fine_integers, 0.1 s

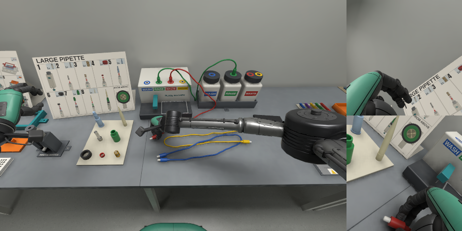R 488 75 28, -3 9 -100, 91 40 1, 8, tips 15 37 123, 24 60 125, 6 59 124, -10 41 57, -22 41 51. L 474 453 254, 81 17 -57, -56 -11 -82, 23, tips 15 -28 124, 24 -65 125, 7 -66 125, -10 -41 66, -22 -40 59. Base. Head 0 43. Camera 110 0 565, 68 0 -73, 0 -100 0
48792,7459,2805,-16750,-25727,-909,801,1501,3674,12311,2416,6022,12484,561,5930,12392,-1025,4138,5653,-2161,4133,5141,47406,45267,25441,-17684,14408,-7522,2267,1533,-2780,12437,2390,-6513,12529,653,-6580,12514,-997,-4055,6582,-2154,-3953,5931,0,0,0,15,7558

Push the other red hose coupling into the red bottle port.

49507,5544,7065,-16894,-26755,-406,0,1701,5374,11611,2216,4922,12184,526,5061,12021,-1013,4337,5567,-2161,4233,5041,47356,45276,25435,-17681,14406,-7521,2301,1524,-2791,12437,2397,-6515,12578,654,-6573,12519,-998,-4056,6596,-2129,-3948,5854,10,-8,-2,15,7554
